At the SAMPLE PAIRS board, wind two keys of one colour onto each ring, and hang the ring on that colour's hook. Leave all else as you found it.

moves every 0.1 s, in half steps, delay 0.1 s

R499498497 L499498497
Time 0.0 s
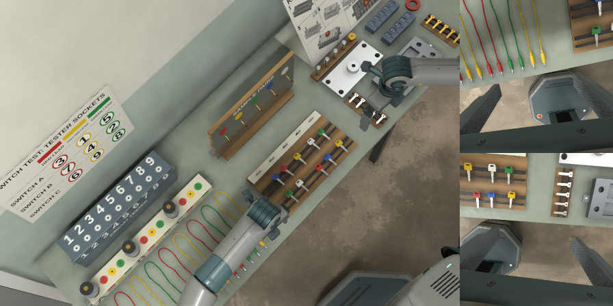C568 R578895437500600500575500566128e662840429 L489911347500600500575500566128e440854279

R499494497 L501494498
R499482497e494486501 L501482498e499486502
R501466498e496468502 L501466498e499470502
R501448498e496450502 L499448497e500452500
R502434497e494440501 L501434496e500442500
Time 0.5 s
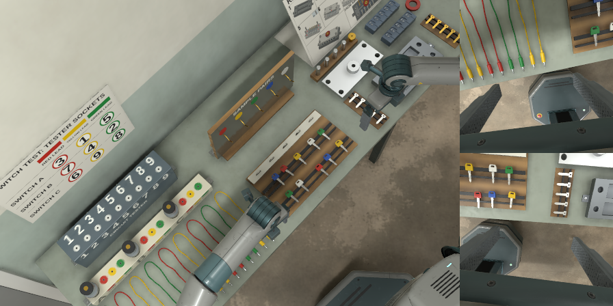C568 R577892437500600500575500566128e662836429 L489908347500600500575500566128e440850279

R501428496e494438501 L501430496e502440501
R499432497e494440501 L499434497e502442501
R499438497e494444501 L499440497e501444503
R499444497e494446501 L499444497e501448503
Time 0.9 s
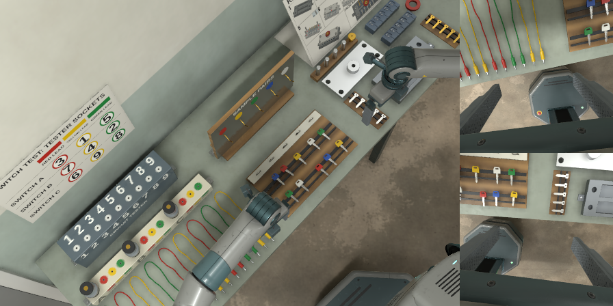C568 R578883437500600500575500566128e661829429 L489898347500600500575500566128e440842279

R499444497e494448501 L501446498e501448503
R501448496e496450502 L501450498e501452503
R501446496e496448502 L501448498e499450502
R502450497e496446502 L499450497e499450502
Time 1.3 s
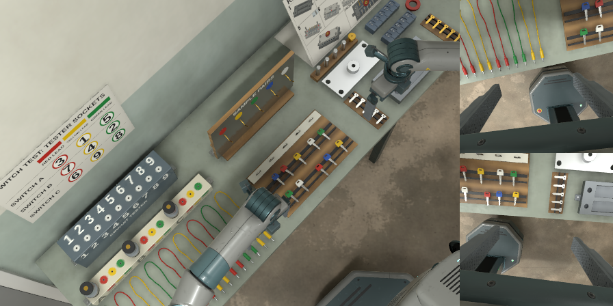C568 R577874437500600500575500566128e661820429 L489889347500600500575500566128e440833279

R501458498e496452502 L501458496e499458502
Le498474499
hold
hold
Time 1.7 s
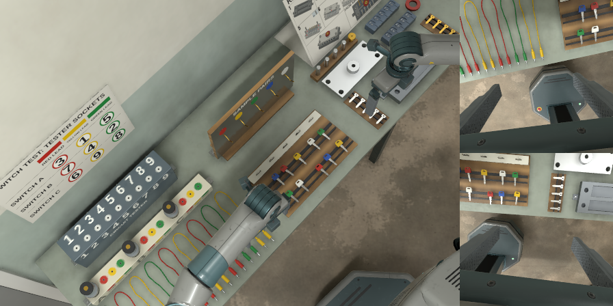C568 R578867437500600500575500566128e662812429 L489882347500600500575500566128e440825279

hold
hold
L501496498
hold
L501498498
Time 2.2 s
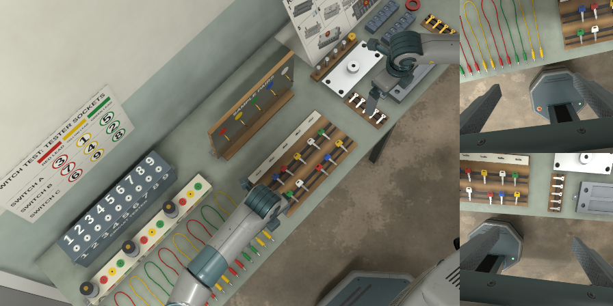C568 R578867437500600500575500566128e662812429 L489882347500600500575500566128e440825279

L505500496499498497500
L511502495499496494500
L521504495500492490500
L531506494498488484500
L542508492497484479500e498512496
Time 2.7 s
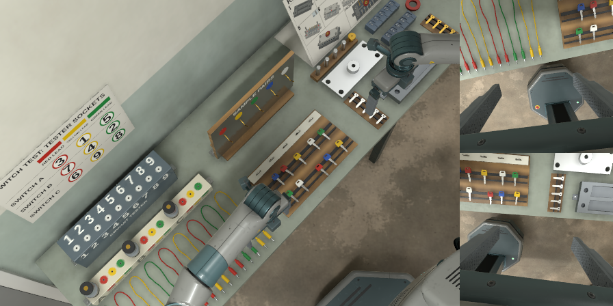C568 R578867437500600500575500566128e662812429 L491883347503600499574499568128e440826279

L551508489494480474500e498510496
L561506488491476470500e496514495
L571502488489470463500e498514496
L580498489487466459500e496522495
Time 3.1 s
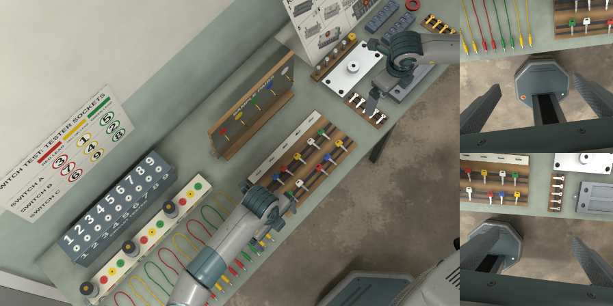C568 R578867437500600500575500566128e662812429 L498884346516599497566492575128e439827278

L586494491483460454500e496524492
L592486493479456449500e496530492
L595476495474450446500e495532489
L598464501469446443500e495534489
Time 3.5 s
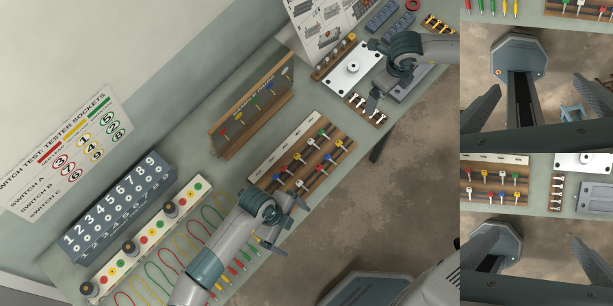C568 R578867437500600500575500566128e662812429 L512884344540592494545486588128e439830277

Re494500501 L596452508462442438500e496534488
L592440517456438436500e496534488
L584430526450434432500e496538485
L572418537442432429500e495538482
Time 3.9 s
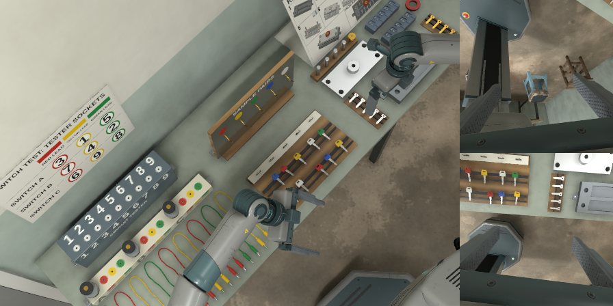C568 R578867437500600500575500566128e662812429 L528877345569572495511496599128e438835276

L557412551432430425500e497544483
L538406565425430422500e497542483
L516408579419430420500e498544484
L493414592412430416500e497546476
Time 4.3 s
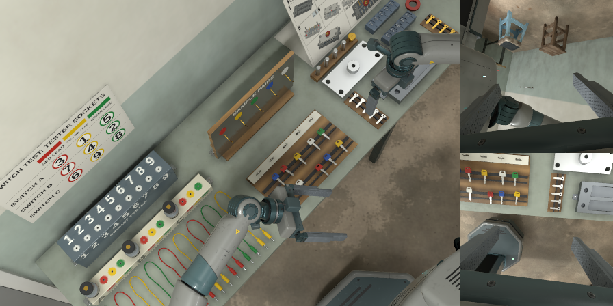C568 R578866437500600500575500566128e662811429 L538863353592540506479535591128e438841273

L468424604406430414500
L443438612401432411500
L423456617400436408500
L408478614403438408500e501544477
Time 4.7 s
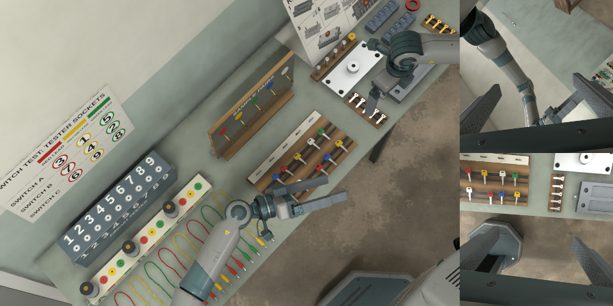C568 R578867437500600500575500566128e662812429 L536851369594506532478585549128e437847270

L399498610407440410500e502538479
L393518604414440417500e500528478
L394536599422440430500e501520488
L394550595429440447500e502510501
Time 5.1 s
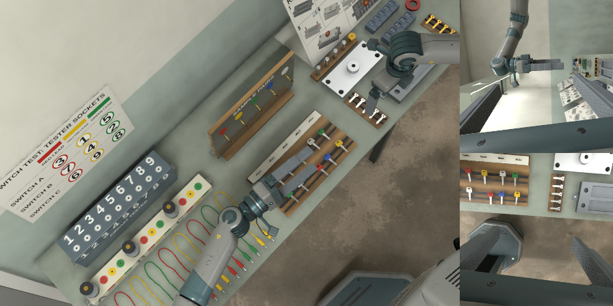C568 R578867437500600500575500566128e662812429 L520849388576489564519598495128e437853266

L399560588437442464500
L404566580441446479500e501490523
L409570566445448489500e503484531
L417578550445454496500e502474533
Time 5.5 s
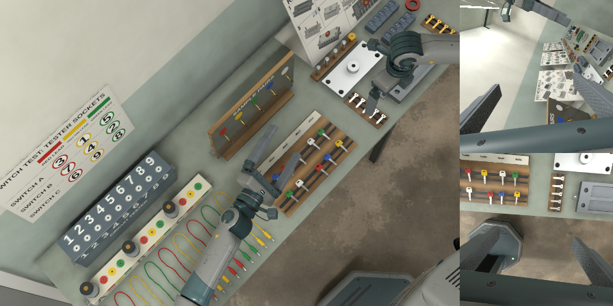C568 R578867437500600500575500566128e662812429 L504857404549501587548583471128e437853267

L423584532442456499500e504474537
L431586513441462501500e504472534
L441586494440466503500e506472538
L451584476439470504500e505472535
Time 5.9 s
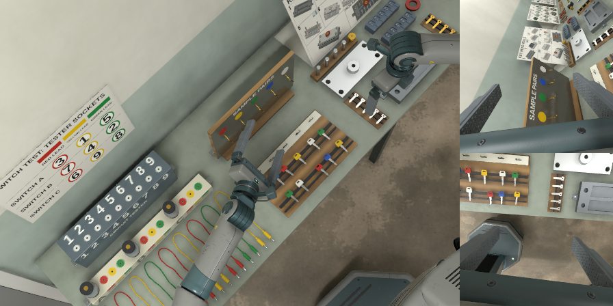C568 R578867437500600500575500566128e662812429 L490871411527530592559570460128e438849271

L461582461439474504500e505472532
L468576447439478504500e506472533
L478570437440482503500e506472531
L482562427442484504500e507474532
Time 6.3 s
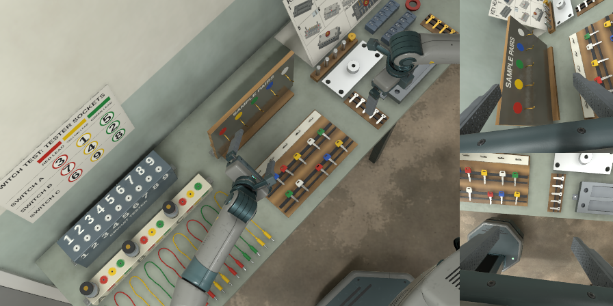C568 R578867437500600500575500566128e662811429 L483887406512563577565554446128e439844277

L489552420443488505500e507472532
L494544416443492505500e507476529
L498534414446494504500e507476529
L499524412449496504500e506478526
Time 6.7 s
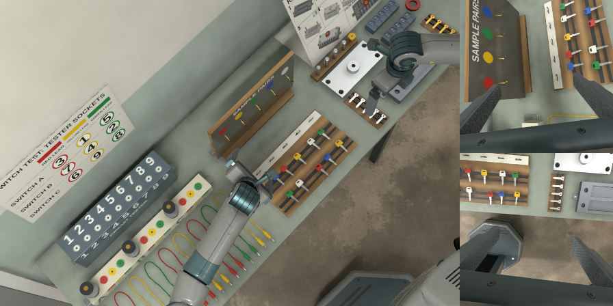C568 R578867437500600500575500566128e662812429 L480895395506582557568539437128e439841280

Re494500501 L502518412452498503500e508480524
L504510416456500504500e507482522
L504504420459500503500e507484522
L505500426462502503500e506484519
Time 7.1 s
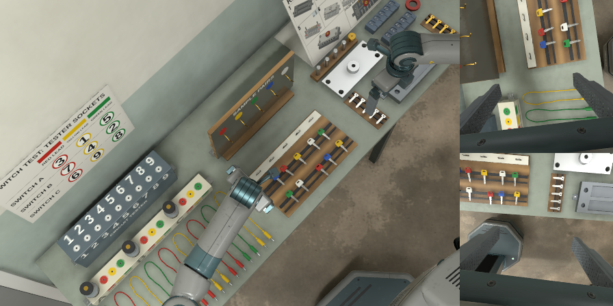C568 R578867437500600500575500566128e662811429 L480899381503595533568522430128e440837283

L505496433466502504500e506486519
L503494439469502503500e506486516
L503490449474502502500e506488516
L502490455477502501500e504494512
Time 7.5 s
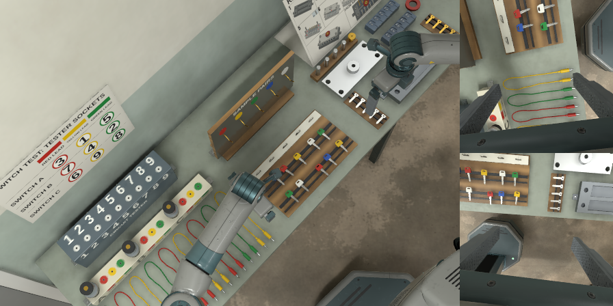C568 R578867437500600500575500566128e662811429 L481899370501599513567509426128e441835285

L501490462483502500500
L501492470487502501500
L502496479492502502500
hold
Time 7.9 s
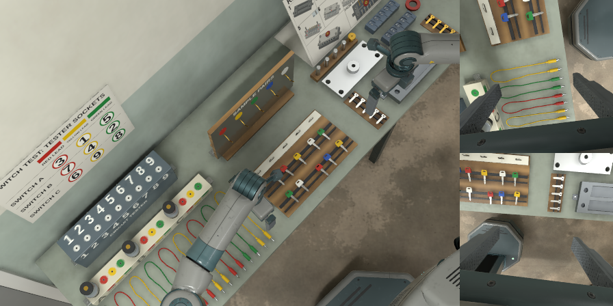C568 R578867437500600500575500566128e662811429 L481897364501600502566501425128e441833286

L502498494497500501500
L501498496
hold
hold
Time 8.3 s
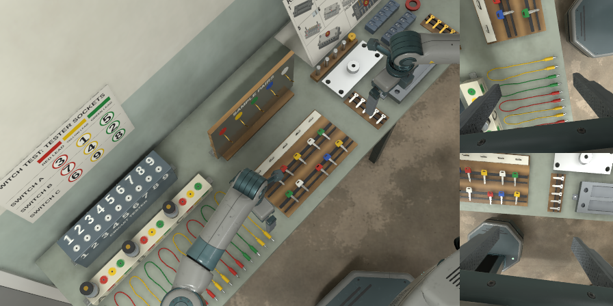C568 R578867437500600500575500566128e662811429 L481897362500600500566500425128e442833287

hold
hold
L501498496
L501496496
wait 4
B502496501
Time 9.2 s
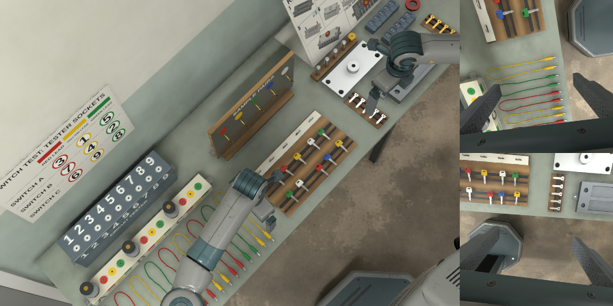C568 R578867437500600500575500566128e662811429 L481897362500600500566500425128e442833287

B506486503
B512472507
B517459510
B522449512
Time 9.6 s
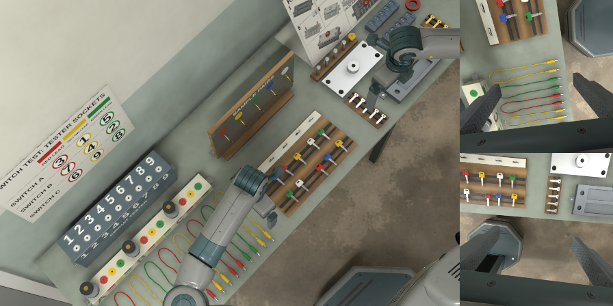C568 R578866442500600500574499567128e663811435 L483897366500600500567500426128e444833291

B524444512
L503498499 B525443513
B523446513
B520453511
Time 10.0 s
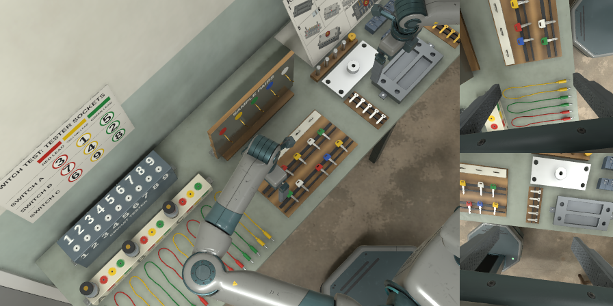C568 R584867466500600499572500570128e667811459 L491897387500600499569500428128e454833307

B515464508
B509478505
hold
hold
